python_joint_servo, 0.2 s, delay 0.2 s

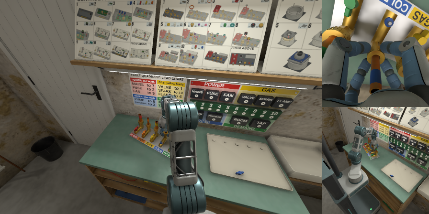R joints -49 32 27 97 -1 56 -33, 560 248 87, 0 0 -100, 63 78 0, 32, tips 0 -25 158, 26 0 158, 0 26 158, -25 0 158. Torso joints 550. Base. Camera 25 180 735, 78 15 -61, 19 -98 0
arm.servo_j([-0.858, 0.559, 0.474, 1.688, -0.009, 0.977, -0.581])
arm.gripper.move(0.032)
arm.move_thumb(0.000, -0.025, 0.158)
arm.move_index(0.026, 0.000, 0.158)
arm.move_middle(0.000, 0.026, 0.158)
arm.move_ring(-0.025, 0.000, 0.158)
torso.move(0.550)
base.move(0.000, 0.000, 0.000)

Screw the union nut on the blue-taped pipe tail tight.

arm.servo_j([-0.887, 0.593, 0.484, 1.674, 0.003, 0.984, -0.261])
arm.gripper.move(0.012)
arm.move_thumb(0.000, -0.011, 0.150)
arm.move_index(0.002, 0.000, 0.146)
arm.move_middle(0.000, 0.003, 0.146)
arm.move_ring(-0.001, 0.000, 0.146)
